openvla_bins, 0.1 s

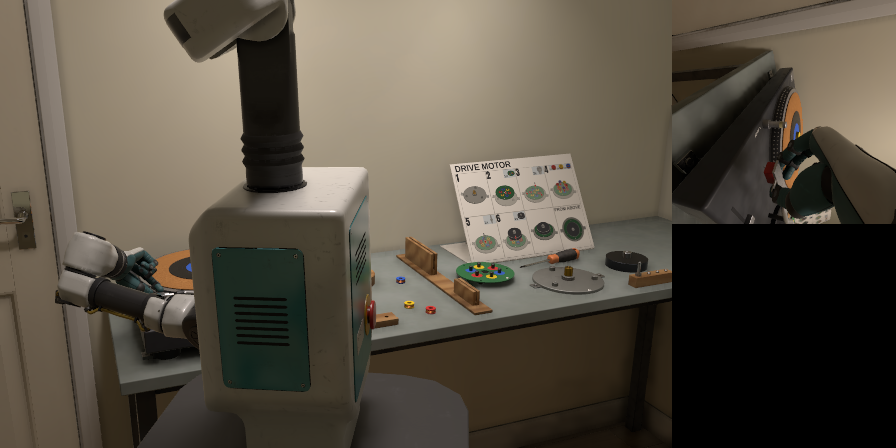R -378 146 1529, 65 59 48, -35 -32 88, 13, tips 15 33 125, 24 61 126, 6 60 126, -10 42 59, -21 41 54. Base. Camera 716, -1 -96 -29

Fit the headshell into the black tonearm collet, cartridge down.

129 128 128 127 127 128 0 128 128 128 128 128 128 128 128 128 128 128 128 128 128 128 128 128 128
